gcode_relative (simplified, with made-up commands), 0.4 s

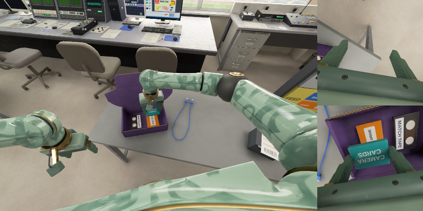R 478 -51 121, -1 -1 -100, 1 100 -1, 73. L 304 256 162, -1 1 -100, 1 100 1, 88. Base. Head -11 53. Camera 126 -14 626, 59 -12 -80, -20 -98 0

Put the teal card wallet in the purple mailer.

T1 G91 G1 X0.0 Y3.2 Z0.4 A0.0 B0.0 C0.0 S69.9
